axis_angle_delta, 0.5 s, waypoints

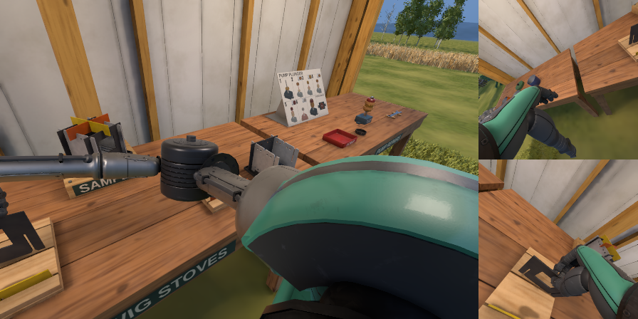R 618 -73 150, 7 -2 -100, 94 -33 7, 0, tips 16 39 124, 22 52 125, 4 52 125, -12 50 121, -27 49 109. L 360 445 341, 0 0 -100, -100 -1 0, 96, tips 15 12 123, 21 -106 124, 4 -106 125, -13 -107 122, -28 -104 102. Base. Head -59 30. Camera 87 -77 506, 40 -74 -54, -85 -52 8

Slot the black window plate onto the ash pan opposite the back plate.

right position: -4.5 -8.6 8.4; rotation: -0.34 -0.28 0.90 1.2; gripper: 0.0; thumb: 0.1 1.7 -0.7; index: -0.2 -1.1 -0.4; middle: 0.0 -0.3 -0.2; ring: 0.0 -0.1 0.0; little: 0.0 0.0 0.0
left position: -0.1 0.0 0.0
base: 0.0 0.0 0.0
